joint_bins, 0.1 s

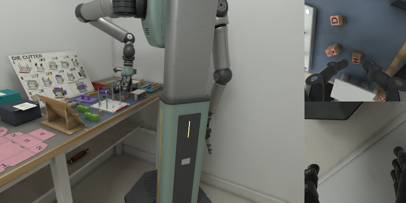R joints -17 10 -2 46 -6 -28 2, 151 -334 434, 1 -5 -100, 99 11 0, 126, tips 0 -75 145, 23 74 147, 0 74 147, -23 74 147. L joints 89 34 -126 132 -67 -16 -30, 273 196 870, -14 10 -98, 82 -54 -17, 24, tips 0 22 145, 23 -103 129, 0 -20 146, -23 -102 130. Torso joints 815. Base. Camera -863 419 1207, 89 -31 -34, -32 -95 2

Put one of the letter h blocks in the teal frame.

128 128 128 128 128 128 128 255 128 128 128 128 128 128 128 128 128 128 128 128 126 127 128 127 129 127 128 49 128 128 128 128 128 128 128 128 128 128 128 128 128 128 128 128
